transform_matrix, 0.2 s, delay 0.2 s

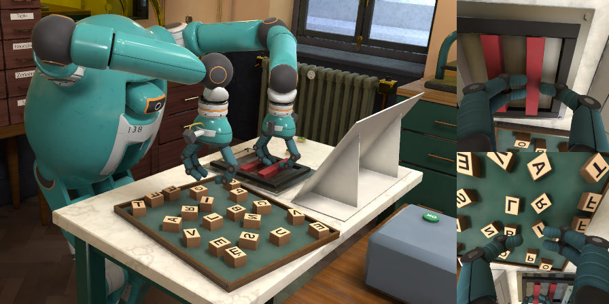R 538 -259 85, 0 0 -100, -100 3 0, 28, tips 0 -23 130, 12 22 131, -12 22 131. L 550 43 28, 0 3 -100, 99 -13 0, 16, tips 0 17 130, 12 -16 131, -12 -16 131. Base. Camera 1077 -1113 523, -47 81 -34, 85 52 6
right matrix: -0.034 -0.999 0.004 0.538 -0.999 0.034 -0.002 -0.259 0.002 -0.004 -1.000 0.085; gripper: 0.028; thumb: 0.000 -0.023 0.130; index: 0.012 0.022 0.131; middle: -0.012 0.022 0.131
left matrix: 0.132 0.991 0.001 0.550 0.991 -0.132 0.034 0.043 0.034 -0.003 -0.999 0.028; gripper: 0.016; thumb: 0.000 0.017 0.130; index: 0.012 -0.016 0.131; middle: -0.012 -0.016 0.131
base: 0.000 0.000 0.000

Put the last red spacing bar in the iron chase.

right matrix: -0.035 -0.999 0.004 0.538 -0.999 0.035 -0.002 -0.259 0.002 -0.004 -1.000 0.085; index: 0.012 0.023 0.131
left matrix: 0.130 0.991 -0.004 0.551 0.991 -0.130 0.007 0.043 0.006 -0.005 -1.000 0.022; gripper: 0.001; thumb: 0.000 0.007 0.124; index: 0.012 -0.009 0.127; middle: -0.012 -0.009 0.127
